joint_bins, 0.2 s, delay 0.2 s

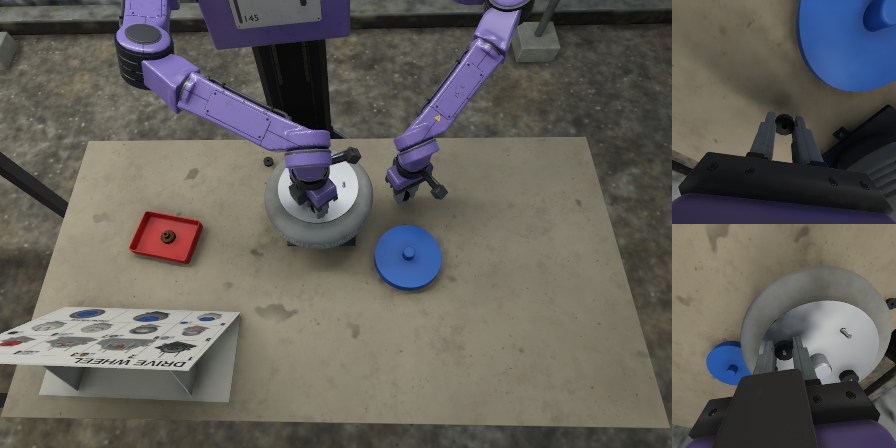R joints 100 1 73 63 -45 -96 145, 555 43 165, 0 0 -100, -85 -53 0, 25. L joints 97 54 60 103 -69 -78 -88, 489 257 50, 0 0 -100, 38 -93 0, 25. Torso joints 730. Base. Camera 967 68 957, -42 1 -91, 10 99 -3

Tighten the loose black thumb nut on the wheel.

119 130 142 128 117 118 51 110 139 136 128 132 138 118 134 0 128 128 128 128
